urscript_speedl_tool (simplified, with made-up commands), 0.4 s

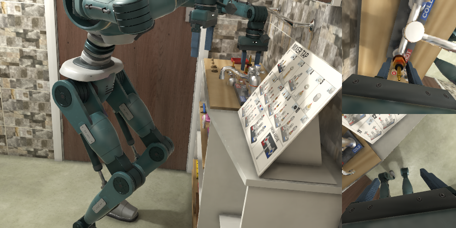R 111 234 1096, 0 100 0, -42 0 -91, 110. L 338 356 1387, 0 100 0, -100 0 -4, 40. Base. Camera 1204, 3 38 92, 100 -7 0

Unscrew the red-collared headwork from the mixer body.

right: speedl(in_tool([0.000, 0.000, 0.000, 0.00, 0.00, 0.00]), a=5)
right: rq_move(0)
left: speedl(in_tool([0.000, 0.000, 0.000, 0.00, 0.00, 2.09]), a=5)
left: rq_move(161)
set_base([0.000, 0.000, 0.000])
